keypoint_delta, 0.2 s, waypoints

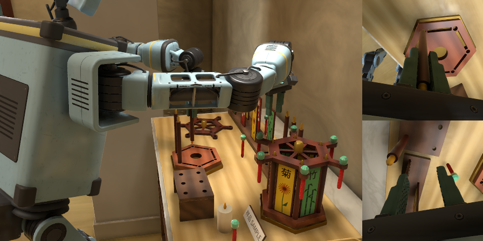R 312 470 1137, -1 100 -1, -83 -1 -55, 40. L 25 502 1208, -1 100 0, 75 0 -66, 14. Base. Camera 683, -1 40 92, 100 3 0

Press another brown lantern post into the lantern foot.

R500500500 L501505495490499509511499491 B500500500
